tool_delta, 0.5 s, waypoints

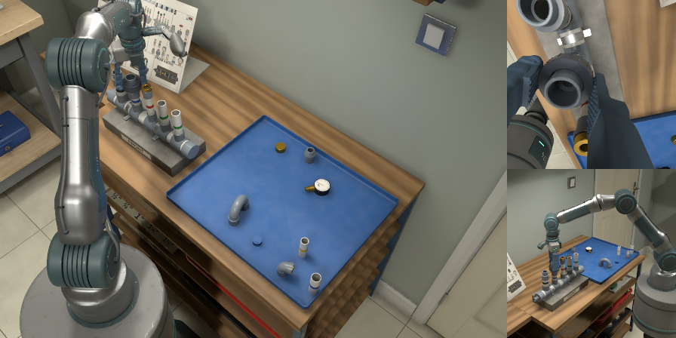R -329 1006 1149, 0 100 1, 96 0 28, 54. Base. Camera 1209, 1 78 63, 100 -1 0

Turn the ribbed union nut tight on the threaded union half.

R497499500500499512499 B500500500
